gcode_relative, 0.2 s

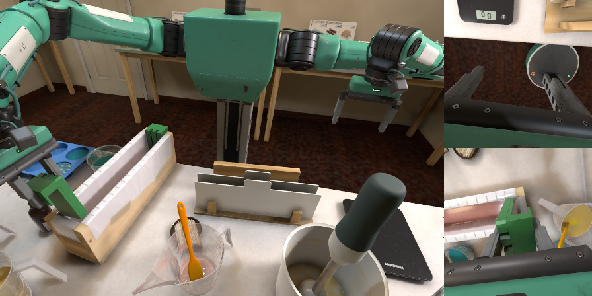R 746 -236 226, 2 18 -98, 100 -10 0, 45. L 348 417 252, 0 0 -100, -10 -99 0, 110. Base. Camera 971 159 582, -77 -16 -61, -22 97 2

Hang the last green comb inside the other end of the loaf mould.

T1 G91 G1 X0.0 Y0.0 Z-6.5 A-1.0 B0.3 C0.0 S34.5
